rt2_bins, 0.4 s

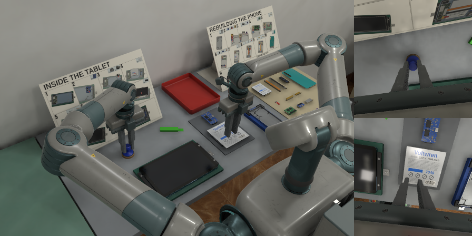R 461 -206 70, 0 0 -100, 1 -100 0, 24. L 639 147 39, 0 0 -100, 0 -100 0, 22. Camera -208 574 1022, 59 -46 -66, -59 -81 3

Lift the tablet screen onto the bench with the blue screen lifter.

0 128 128 128 128 128 128 206 122 124 140 128 128 128 255
